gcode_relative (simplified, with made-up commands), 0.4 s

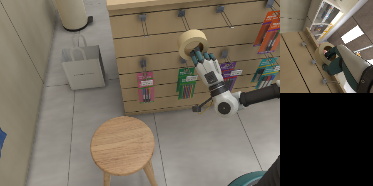R 341 -537 676, 11 -99 0, 50 6 86, 16, tips 15 32 123, 24 63 125, 6 62 124, -10 43 56, -22 41 51. Camera 517 177 1324, 5 -63 -77, -100 -1 -5

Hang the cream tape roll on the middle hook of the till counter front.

G91 G1 X4.2 Y-42.0 Z-3.2 A0.0 B0.0 C0.0 S1.1
